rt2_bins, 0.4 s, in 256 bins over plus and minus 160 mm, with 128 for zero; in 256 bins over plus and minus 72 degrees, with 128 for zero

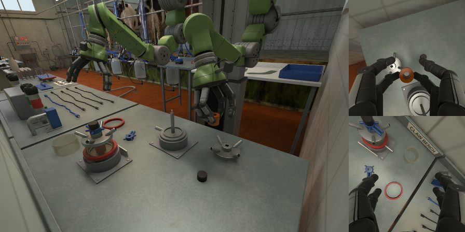R 566 -232 232, 40 -3 -91, 58 -76 28, 122, tips 18 -69 147, 18 69 147, -18 69 147, -18 -69 147. L 423 248 168, 13 38 -92, 94 -33 0, 50, tips 19 33 147, 18 -33 147, -18 -21 146, -18 21 145. Base. Camera 827 438 383, -67 -60 -44, -65 76 -4

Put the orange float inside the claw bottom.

0 128 128 128 128 128 128 8 128 128 128 128 128 128 128 128 128 128 128 128 136 60 142 127 128 100 154 128 128 128 128 128 128 128 128 128 128 128 128 128 128 128
